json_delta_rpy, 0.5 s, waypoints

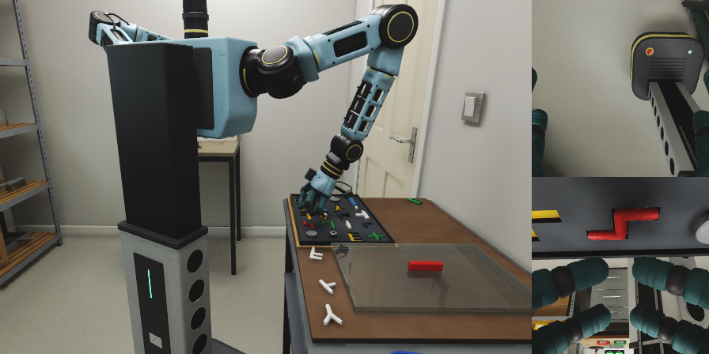R 171 -264 61, -23 43 -87, -88 -48 -1, 13, tips 19 -14 110, 19 15 109, -19 14 109, -19 -14 109. L 368 299 294, 0 0 -100, 0 -100 0, 112, tips 19 66 131, 19 -66 131, -19 -66 131, -19 66 131. Base. Camera -645 -620 430, 83 49 -29, 51 -86 1

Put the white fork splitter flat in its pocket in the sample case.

{"right": {"position": {"x": 22.1, "y": -37.5, "z": 21.3}, "rotation": {"roll": 0.0, "pitch": 0.1, "yaw": 0.0}, "grip": 0.11, "thumb": {"thumb_x": 0.0, "thumb_y": -0.1, "thumb_z": 0.0}, "index": {"index_x": 0.0, "index_y": 0.1, "index_z": -0.1}, "ring": {"ring_x": 0.0, "ring_y": -0.1, "ring_z": -0.1}}, "left": {"position": {"x": -0.2, "y": -0.7, "z": 0.4}, "rotation": {"roll": 0.0, "pitch": -0.1, "yaw": 0.0}}, "base": {"forward": 0.3, "left": 0.4, "turn_left": 0.0}}
